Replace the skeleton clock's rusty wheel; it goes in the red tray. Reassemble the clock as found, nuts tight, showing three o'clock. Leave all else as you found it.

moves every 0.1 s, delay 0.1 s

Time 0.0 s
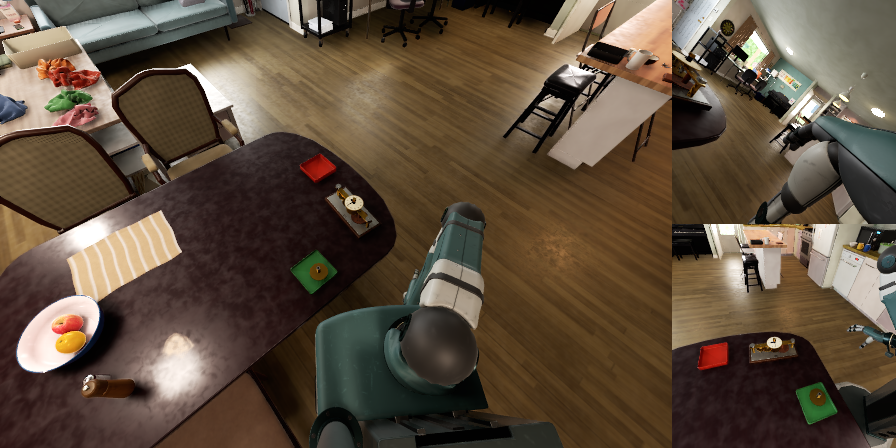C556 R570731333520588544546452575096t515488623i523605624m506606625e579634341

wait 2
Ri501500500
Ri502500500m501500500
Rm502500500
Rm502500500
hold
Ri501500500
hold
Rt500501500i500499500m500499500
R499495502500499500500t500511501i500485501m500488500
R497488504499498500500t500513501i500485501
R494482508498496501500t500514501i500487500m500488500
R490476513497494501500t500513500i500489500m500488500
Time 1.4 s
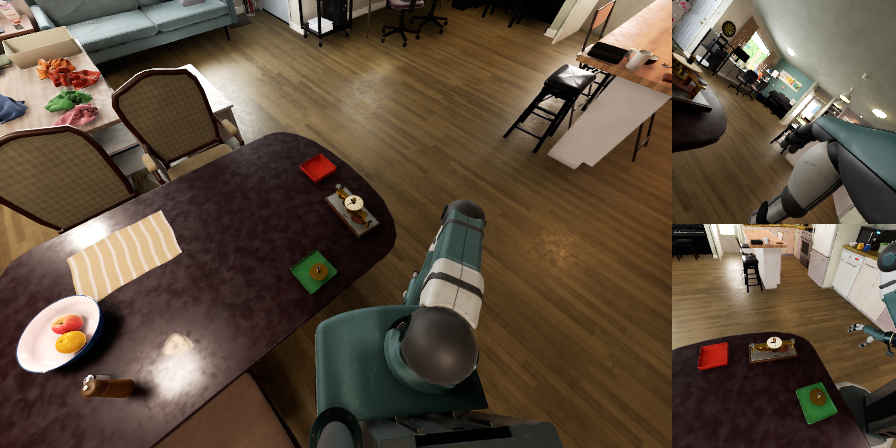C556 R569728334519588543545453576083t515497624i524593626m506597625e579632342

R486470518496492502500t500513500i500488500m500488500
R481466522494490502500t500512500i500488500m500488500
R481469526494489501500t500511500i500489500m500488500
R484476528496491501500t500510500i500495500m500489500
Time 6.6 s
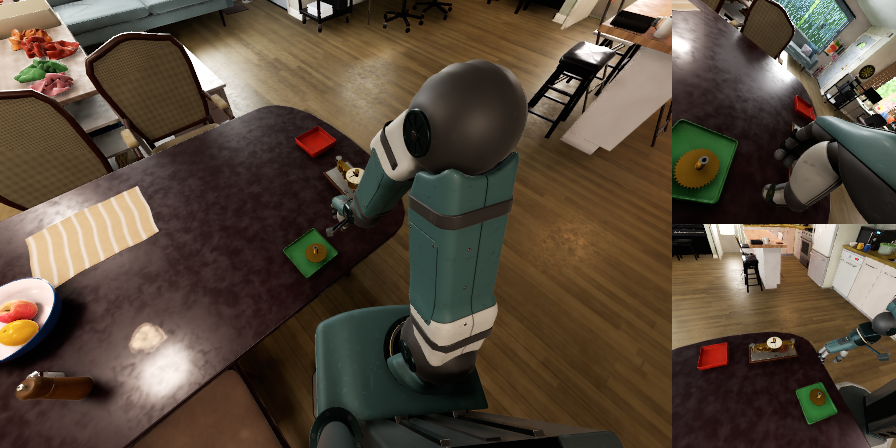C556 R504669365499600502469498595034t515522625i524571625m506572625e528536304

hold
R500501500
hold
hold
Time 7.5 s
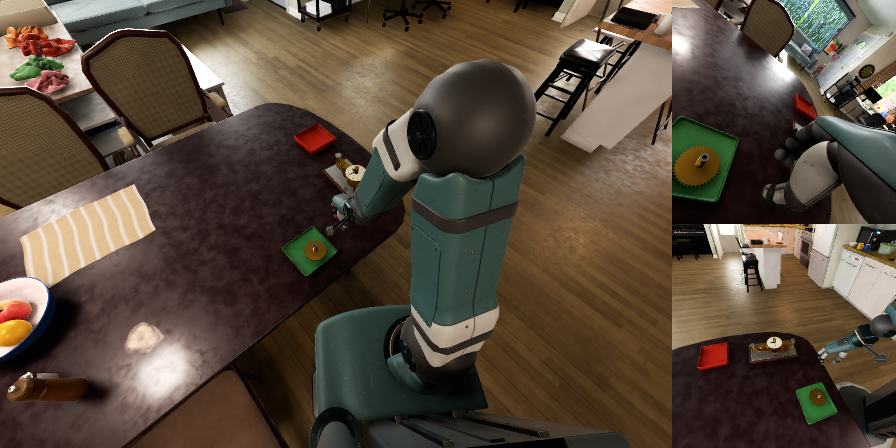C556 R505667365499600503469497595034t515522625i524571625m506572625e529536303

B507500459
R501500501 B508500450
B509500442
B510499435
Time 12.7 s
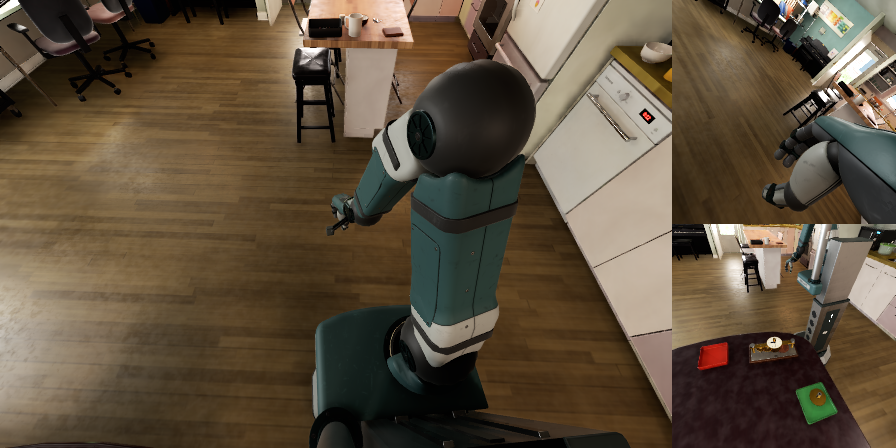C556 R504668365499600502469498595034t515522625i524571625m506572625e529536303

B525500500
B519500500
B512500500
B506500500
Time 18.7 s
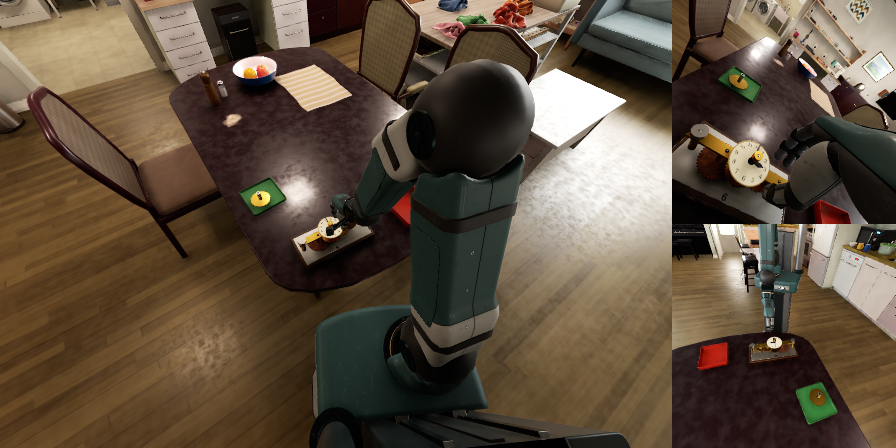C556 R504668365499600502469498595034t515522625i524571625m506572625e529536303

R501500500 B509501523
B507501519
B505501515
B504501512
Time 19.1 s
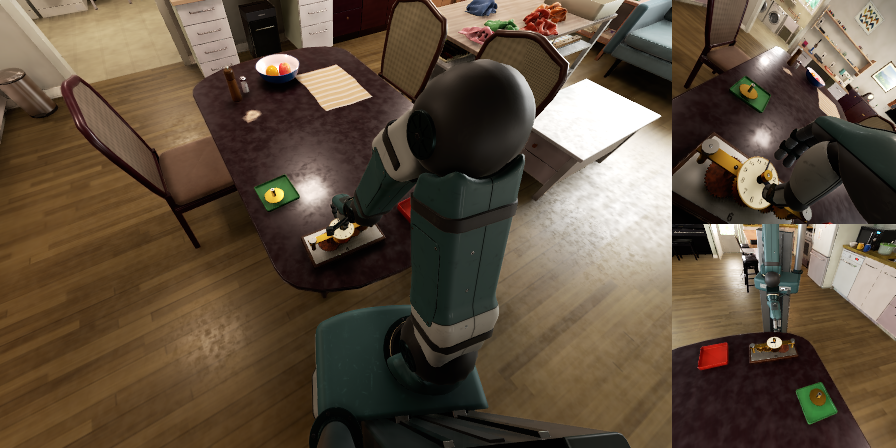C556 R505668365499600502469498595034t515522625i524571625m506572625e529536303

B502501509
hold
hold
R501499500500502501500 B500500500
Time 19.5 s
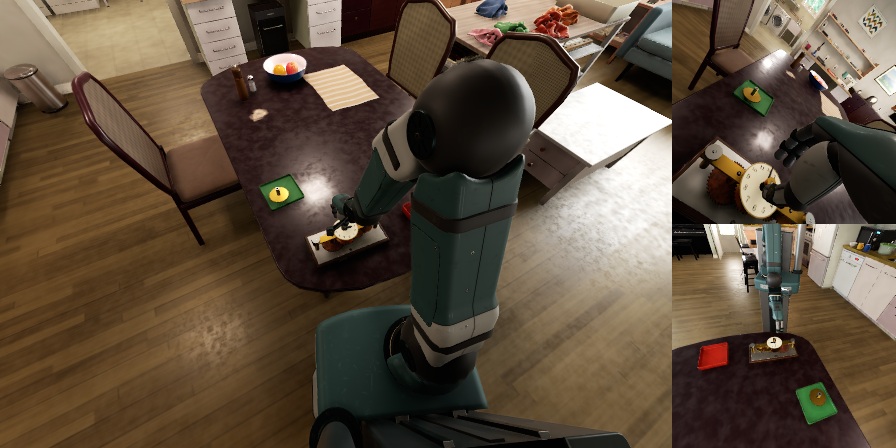C556 R505668365499600502469498595034t515522625i524571625m506572625e529536303

R502499502500504503500
R502501503500507505500
R503502502500509506500
R504504503500510508500
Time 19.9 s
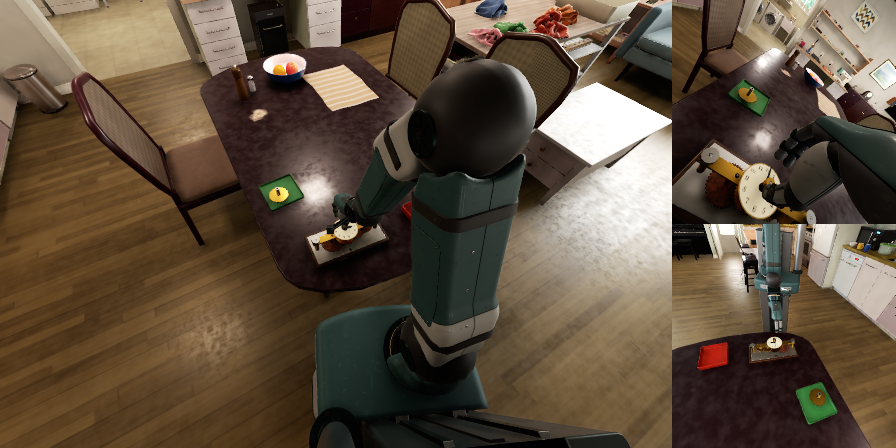C556 R505668366495600502475496597034t515522625i524571625m506572625e529536303

R505505504500512509500
R505506505500513510500
R505507504500513510500
R505508504501513510500
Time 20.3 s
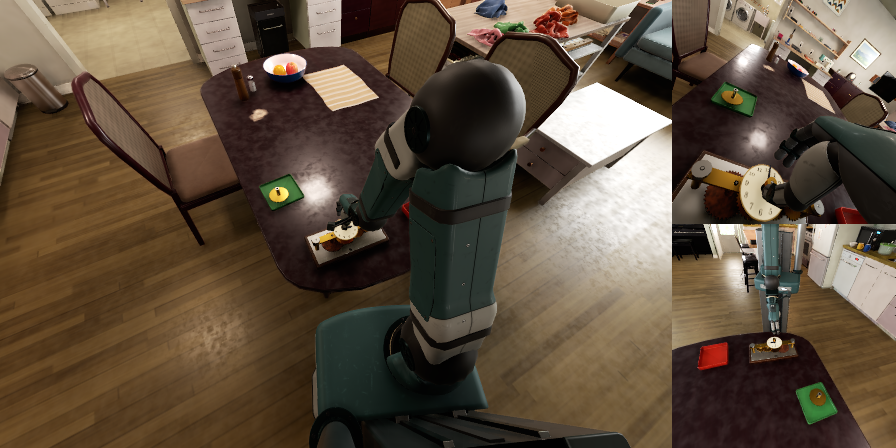C556 R506670368483598504493494600034t515522625i524571625m506572625e529538307

R506508504501513510500
R506508504501513510500
R505509504500512510500
R505509504500512510500
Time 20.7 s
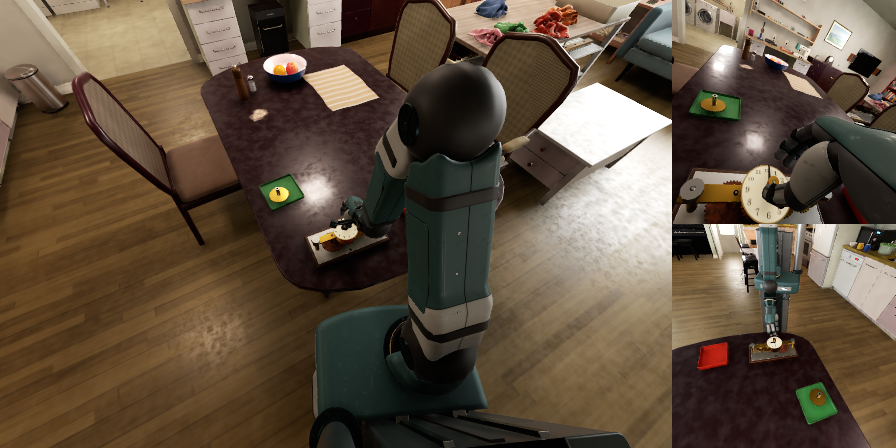C556 R508673369470595510513494599034t515522625i524571625m506572625e529541313

R505509504501511510500
R504508502501509509500
R504507502500508507500
R503507502500506506500
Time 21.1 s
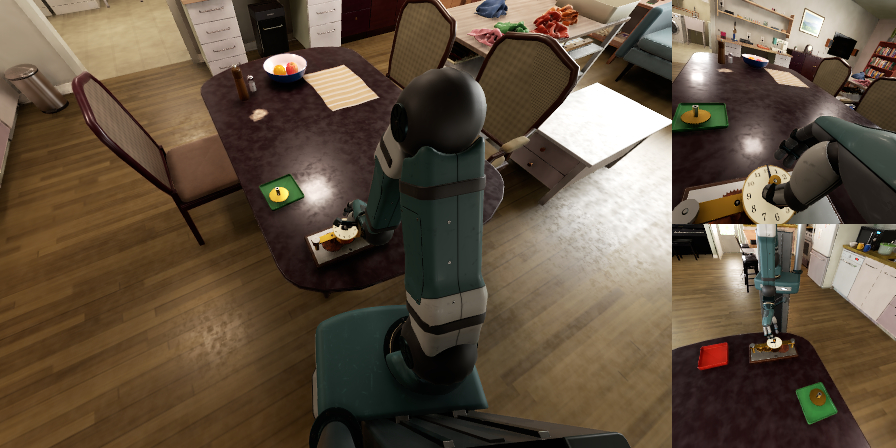C556 R509676371458589517529496596034t515522625i524571625m506572625e529545319

R502507502500504504500
R501504501500502502500
R501501500
hold
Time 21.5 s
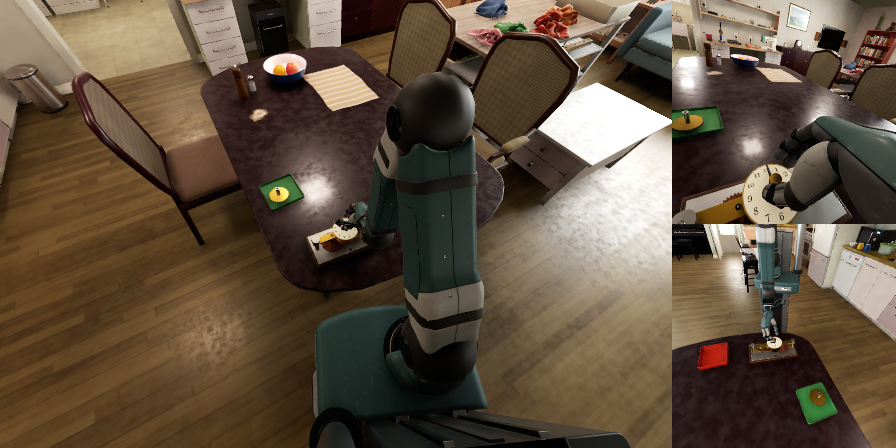C556 R509679372454587519536498593034t515522625i524571625m506572625e528548323

hold
R500505500
R500511499
R500512500
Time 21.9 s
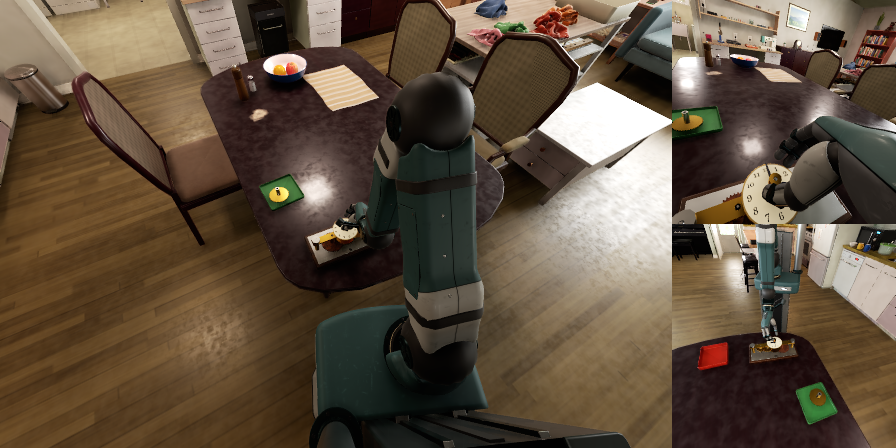C556 R510680372454587520536498593034t515522625i524571625m506572625e528549324

R500510500
hold
R500502500
hold
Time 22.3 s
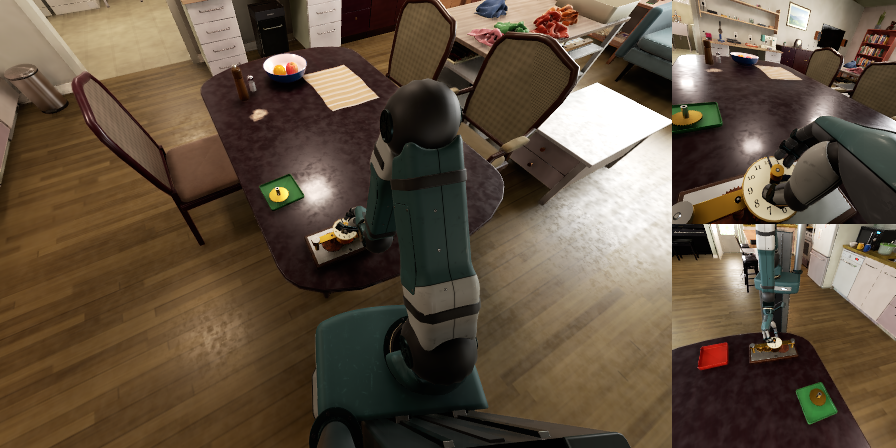C556 R510684372454587520536498593034t515522625i524571625m506572625e528552328

hold
Rt500507500i500495500m500495500
hold
Rt500506500i500495500m500495500
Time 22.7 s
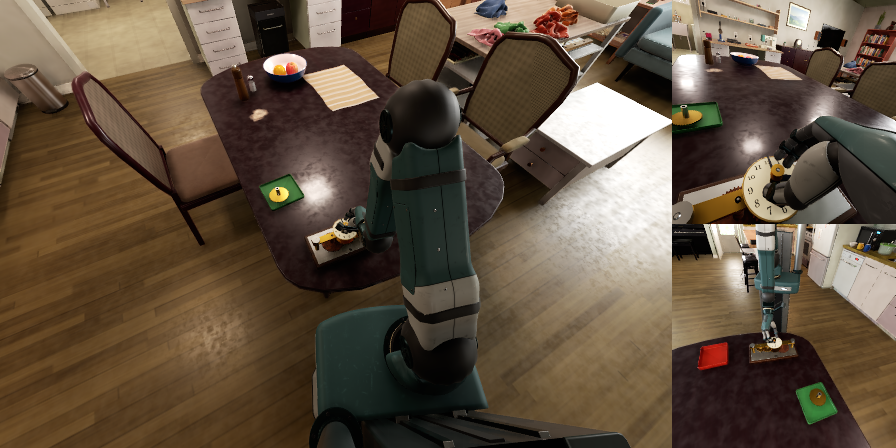C556 R510684372454587520536498593029t515525625i524569625m506569625e527553328

Rt500505500i500495500m500495500
Rt500504500i500495500m500495500
Rt500504500i500495500m500495500
Rt500505500i500495500m500495500
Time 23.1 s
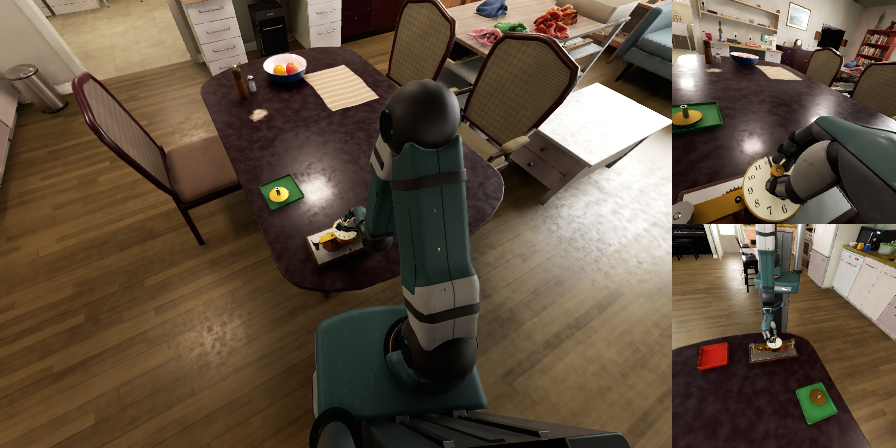C556 R510684372454587520536498593017t515531625i524562625m506563626e527553328

Rt500505500i500495500m500495500
Rt500501500i500499500m500499500
Rt501510496i499495498m500496497
Rt502520492i498491496m500491495
Rt503526489i497487495m499488494
R500499500500499499500
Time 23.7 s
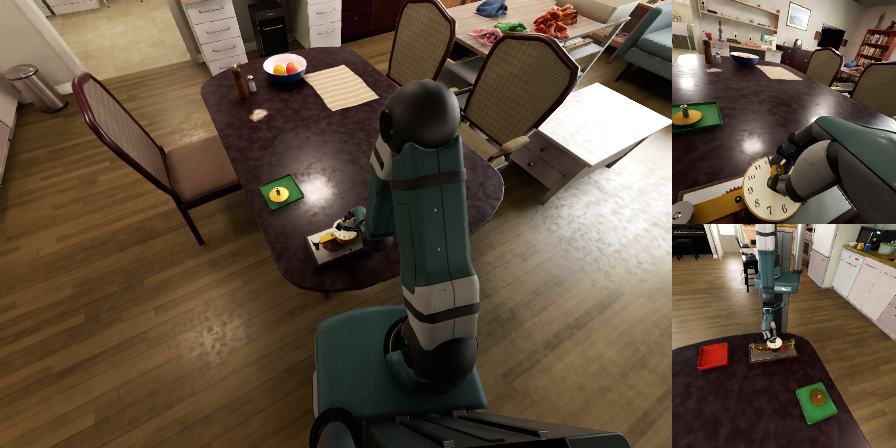C556 R510684372454587519536498593010t515535624i524560625m506560625e528553328

R498498502498490490500t503521492i498488496m499490496
R497498503496480480500t503516494i498490497m500493497
R496498503496474476500t503518494m501492497
R496498502498472476500t503521492i497489496m501492496
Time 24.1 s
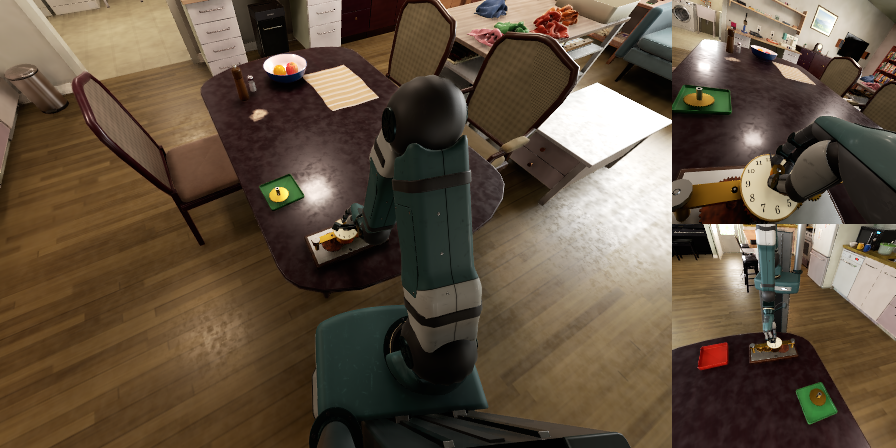C556 R509684372469595508516497599009t516535624i524559625m505558625e528550325

R496498501501472478500t502523491i498489496m500491496
R496498500503472479500t501524490i498488495m499490495
R496499500505471479500t499523490m499491496
R496499499507471480500i497487495m500492496
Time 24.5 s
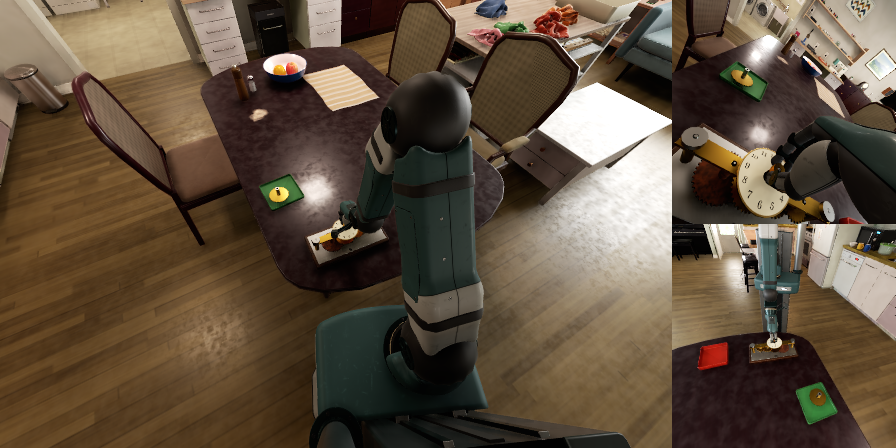C556 R509684372500600503474497596006t520537624i524559625m505556624e526547321

R496499498510471481500
R496500497513471481500t494521491m501494496
R496501496515472481500
R497502495516474482500t491521491
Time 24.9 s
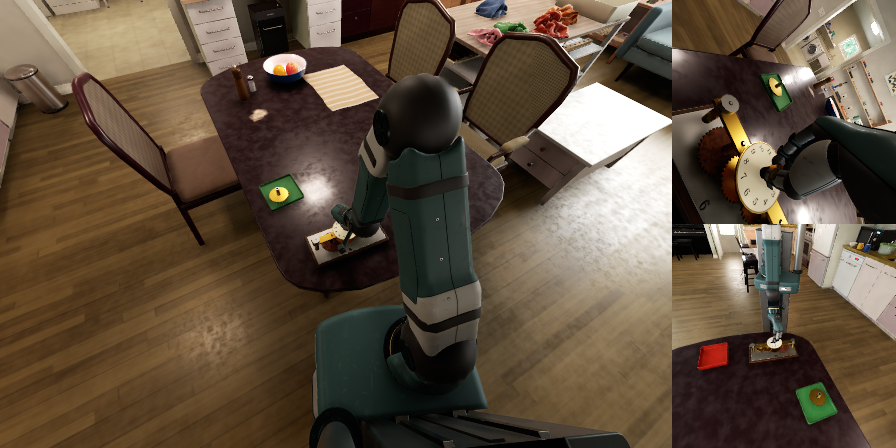C556 R509684372523594524436497576006t522538623i523560625m506556625e524548321

R498501497512484489500
R499500499505494496500m500489494
Ri498489496
hold
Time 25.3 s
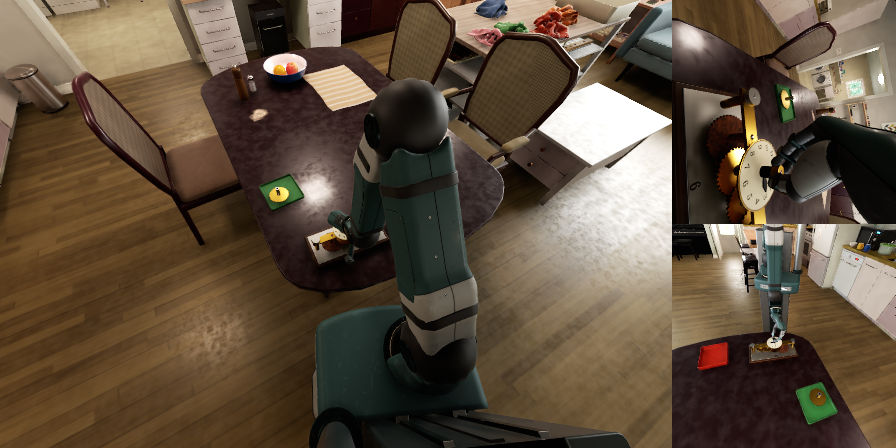C556 R508684371530586541422498562008t514536624i523557624m507559626e522550323

Rt500518493i499493498m499491495
Rt500506498i500498499m500497498
Rt501499500i500502500m500501500
Rt500497500i500504500m500503500
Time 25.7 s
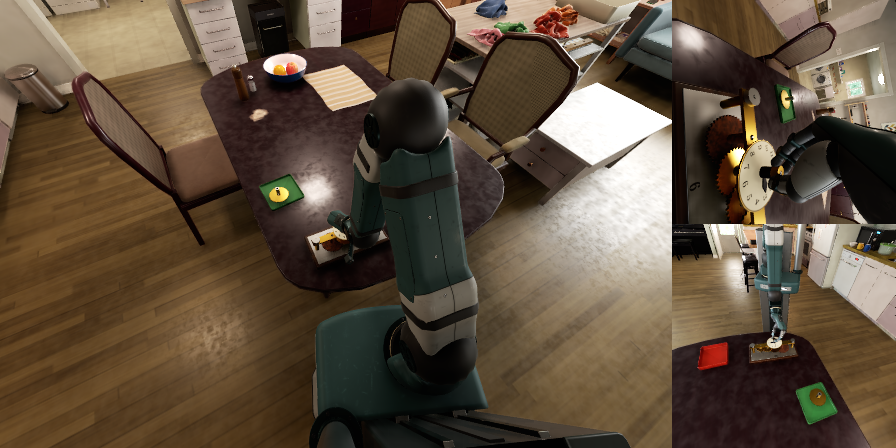C556 R508684371529586541422498562010t514534624i524557624m507560626e521550323

Rt500496500i500506501m500505500
Rt501491500i500512501m500510499
Ri500511501m500508500
Rt501495500i500505501m500504500
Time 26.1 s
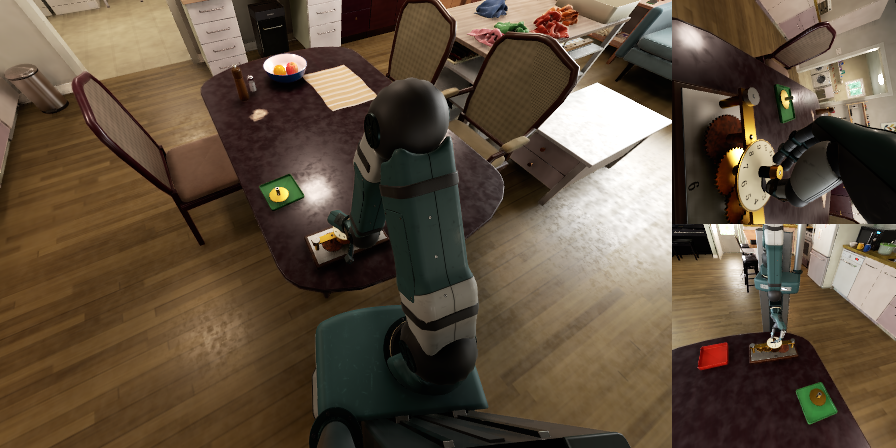C556 R508684372530586541422497562025t514527624i524567625m507568625e522550323

hold
hold
hold
R500495500
R500489500
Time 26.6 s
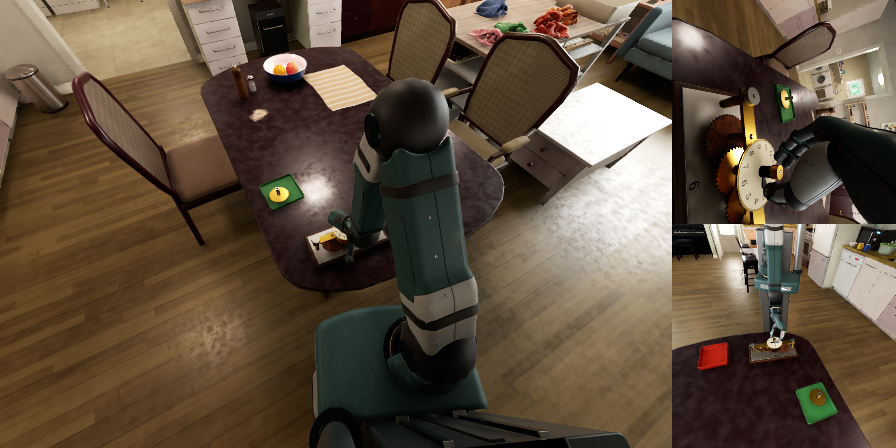C556 R509684372530586541422498562030t515524624i524569626m507570626e522550323

R500486499
R500487499
R500492500
hold
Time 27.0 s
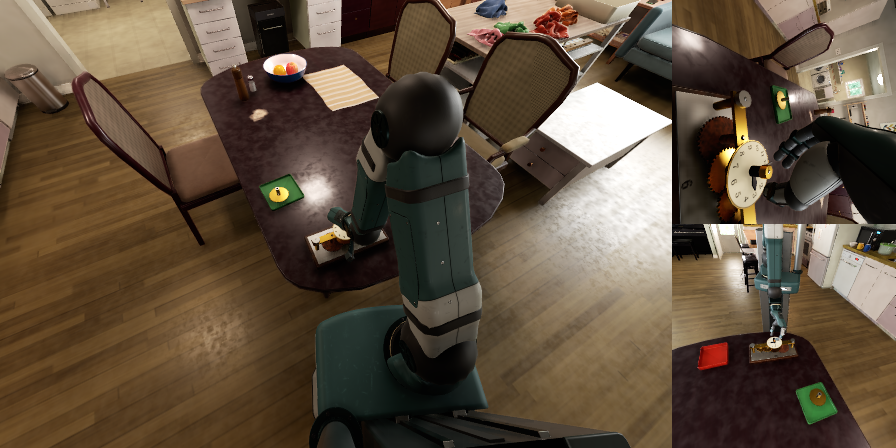C556 R508679371530586541422497562030t515524624i524569626m507570626e523545318

hold
hold
Ri500502500m500499499
Rt500492502i498511502m499491494
Rt500479502i496524502m498478478
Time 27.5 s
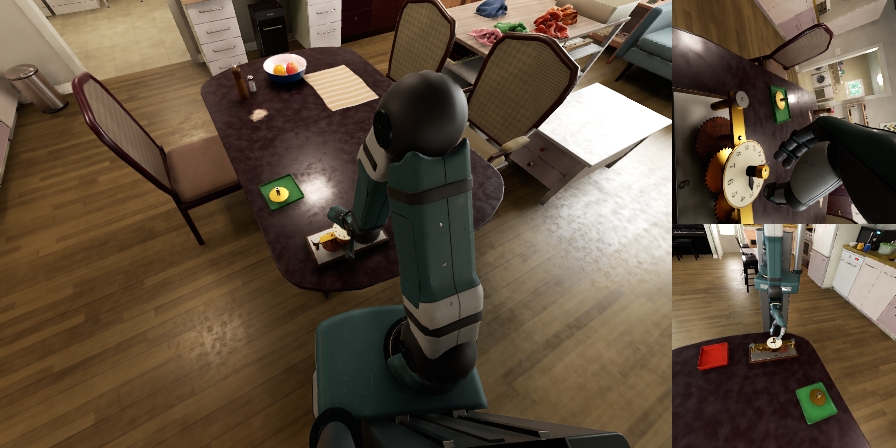C556 R508678371530586541422497562031t515524624i524570626m507569625e523545318

Rt500469499i493530498m499478463
Rt501472497i495524496m502487461
Ri495513496m502497475
Rm500498489
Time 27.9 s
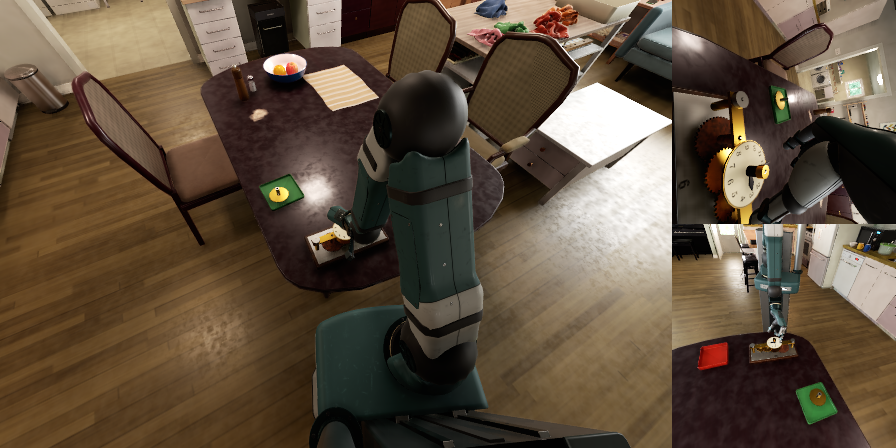C556 R508678371530586541422497562066t515492624i518601626m506545583e523545318

Rm500498494
hold
R501500500498502502500t500511501i500489502
R501500501496507505500m500500499
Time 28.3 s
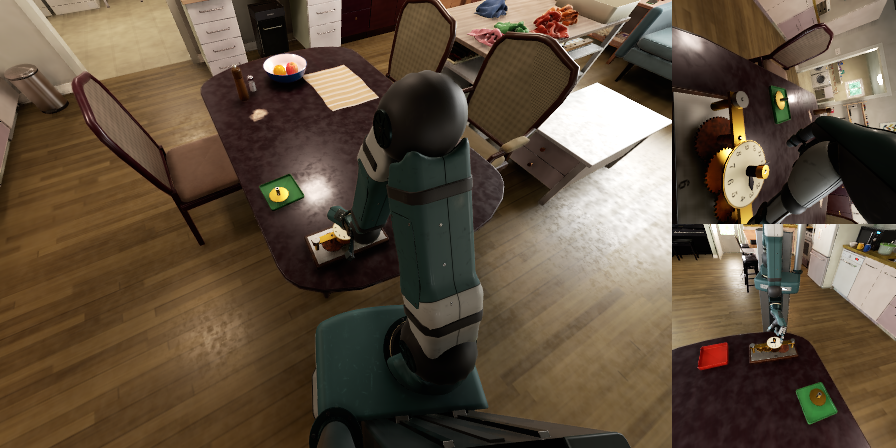C556 R509678371529587540422497562071t516488623i515605624m506543575e523545318

R501499502494510508500t500514501i500487501
R501499502493511509500t500512500i500489500
R500499502493512509500t500512500i500490500
R501499502494512509500t500512500i500489500
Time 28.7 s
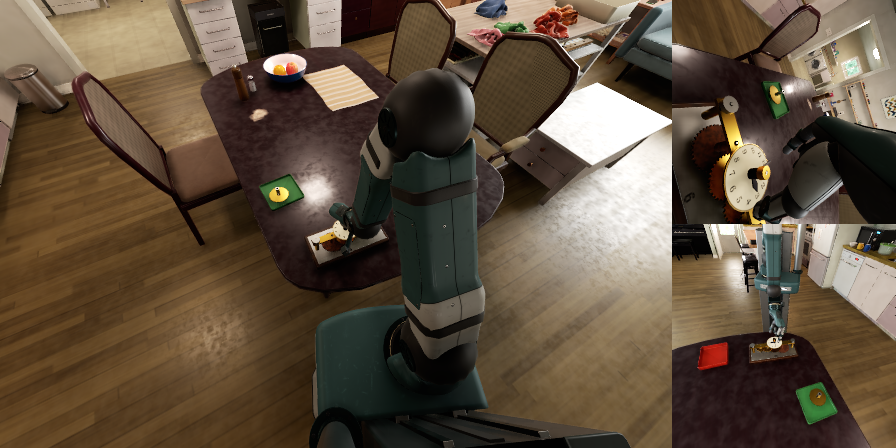C556 R509678372524593529432495574045t516506625i515588626m506543574e525544317

R501499502494511508500t500511500i500489500
R501500502494511508500t500510500i500489500
R501500502494512508500t500509500i500490500
R502500502494512508500t500507500
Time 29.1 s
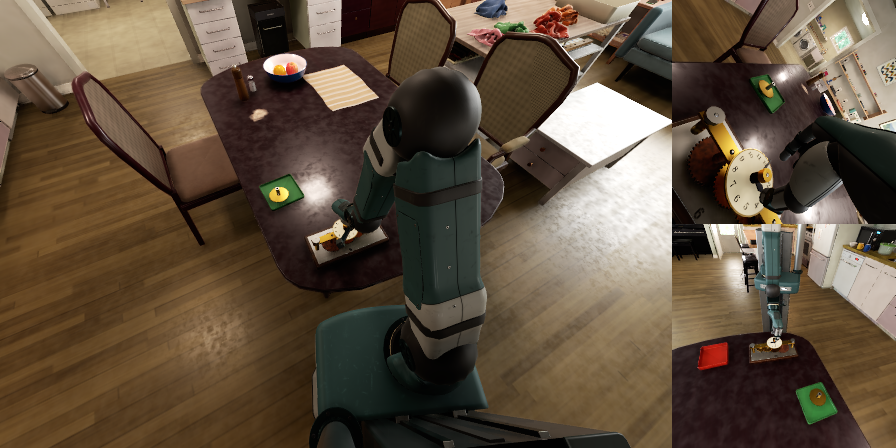C556 R509678372516597516447494585026t516519625i515575626m506543574e526543316

R502499502494512508500t500503500
R501499502494512508500t500500499i500497499
R501500502494512508500t500501500i500499500
R502500502494512507500
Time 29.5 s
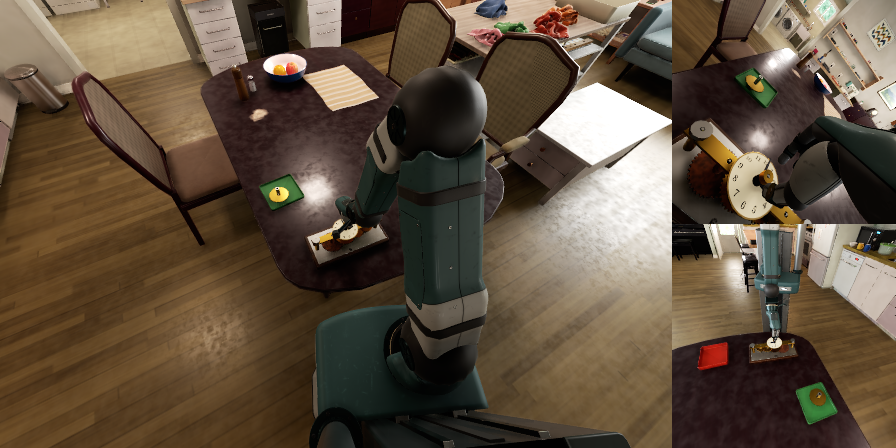C556 R509678372506600506464497593019t515523624i516569625m506543574e527543316

R502500501496510506500
R501500500498505503500
hold
hold
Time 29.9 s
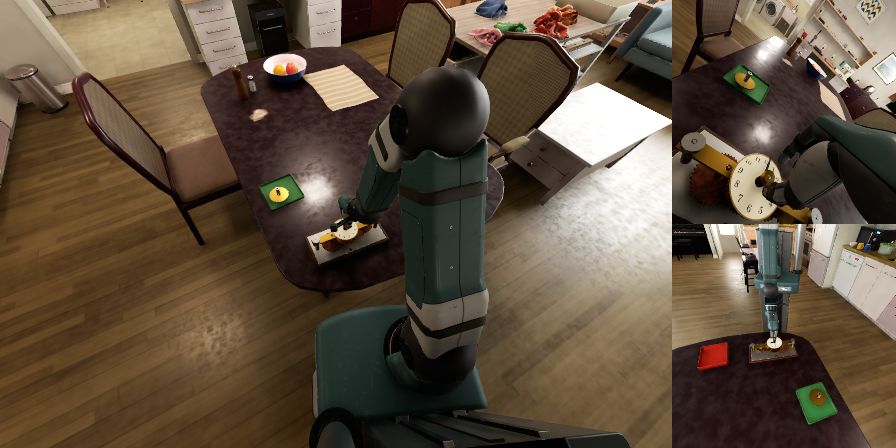C556 R509678372500600500475500597018t516524625i516570626m506543574e528543316

R500505500
R500511500
R500512501
R501510499
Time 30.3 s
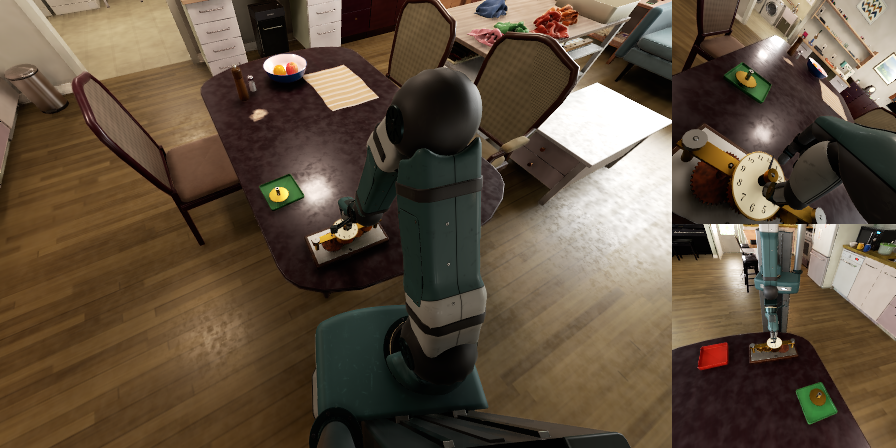C556 R509681372500600500475500597018t516524625i516570626m506543574e527544318

R501505490500499500500
R500501482500498500500
R497499480500498500500
R496500480500497500500i500496499
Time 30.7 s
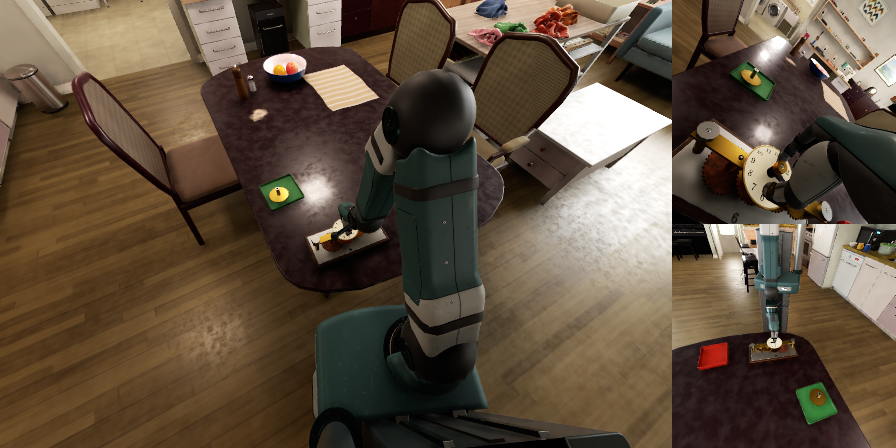C556 R509683368500600501473500596021t516524625i515575626m506543574e526545319

R498501483i500491499
R502501487i500489498
R505500496499501500500i500495499
R507500502499503500500i500500499
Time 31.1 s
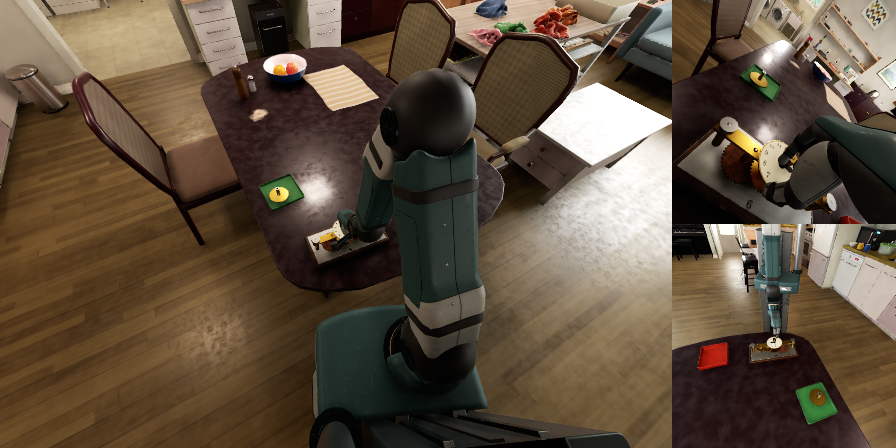C556 R508683362500600501471500596017t516524625i515568625m506543574e525544318

R509499509500504500500i500502501
R510499513500504500500
R509500516500503500500i499503501
R507501519500503500500i498507501
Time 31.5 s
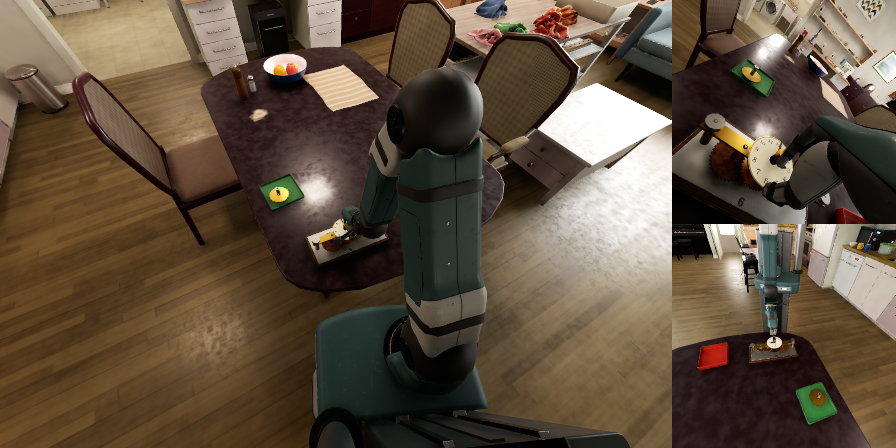C556 R512683366500600500476500597014t516524625i517562624m506543574e527544318

R503501518i498512502
R499500514i498516503
R496501505500499500500i499511501
R493500498500498500500i500501500
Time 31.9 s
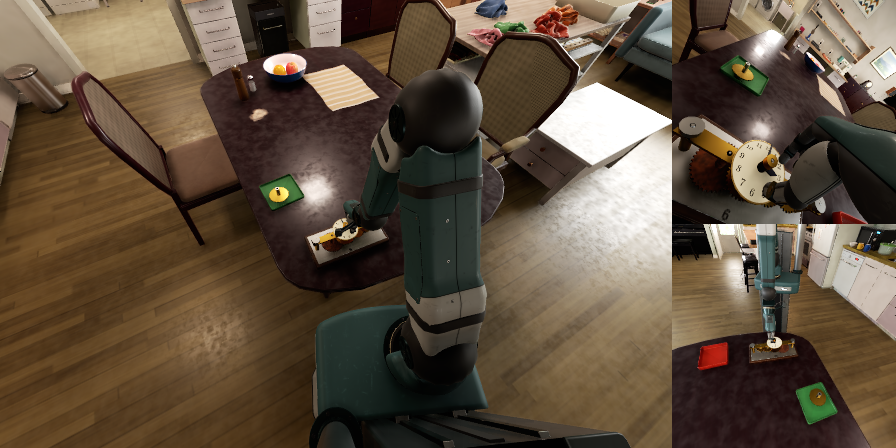C556 R513683371500600500478500598019t516524625i515572626m506543574e529545319

R491500492500497500500i500496500
R490500487500496500500
R491499484500496500500
R494500482500497500500i501494499
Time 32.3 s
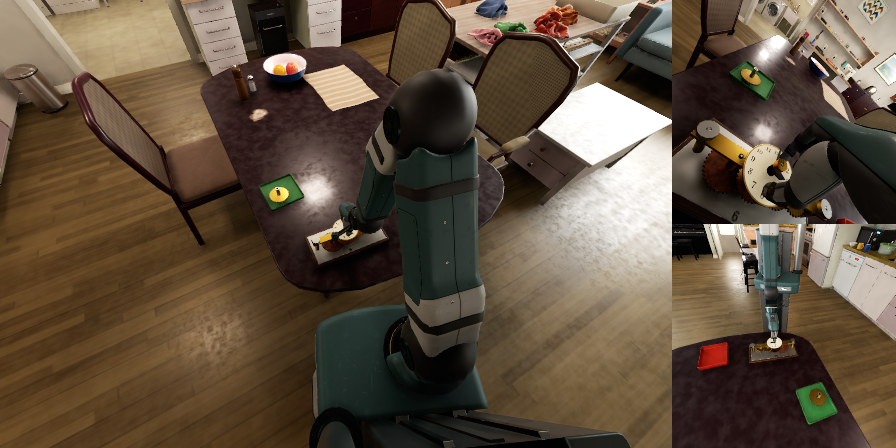C556 R509683368500600500473500596021t516524625i514577627m506543574e527545319

R498500483500498500500i502489498
R502500486i501487498
R505500495500501500500
R507501502500502500500i499500500
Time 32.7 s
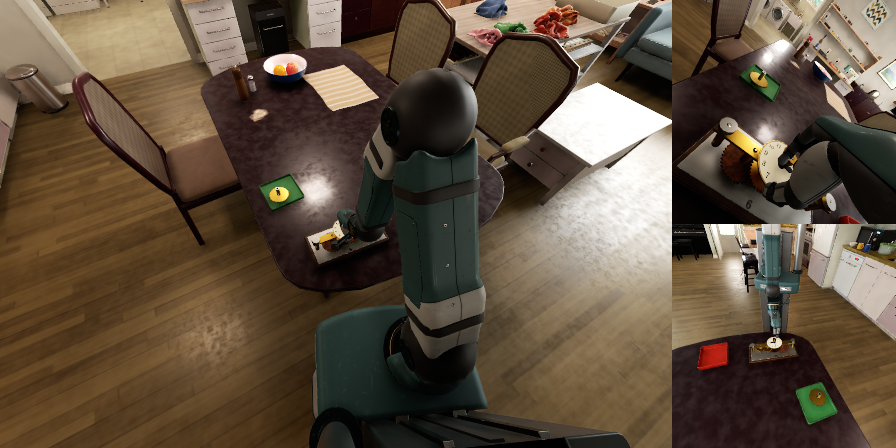C556 R508683362500600500471500596017t516524625i516567625m506543574e525544317

R509500508500503500500
R510499513500504500500i500503501
R509500517500504500500
R507501519500503500500i499507501
